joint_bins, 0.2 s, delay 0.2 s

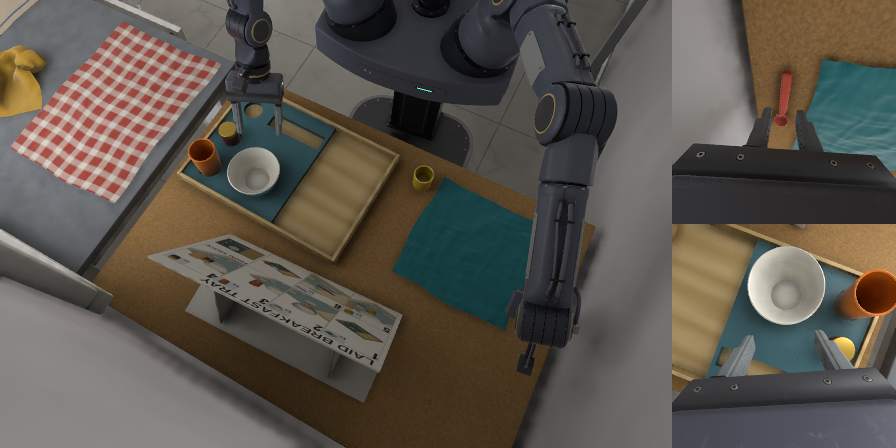R joints 2 24 -13 132 5 -2 -41, 410 -243 888, 41 12 -90, 31 -95 1, 75. L joints 14 70 -11 39 -26 86 -14, 559 430 841, -38 20 -90, -11 -98 -17, 30. Torso joints 537. Base. Camera 879 165 1792, -33 -17 -93, -38 92 -3

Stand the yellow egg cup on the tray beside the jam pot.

71 148 102 120 142 145 147 175 128 128 128 128 128 128 128 69 128 128 128 128
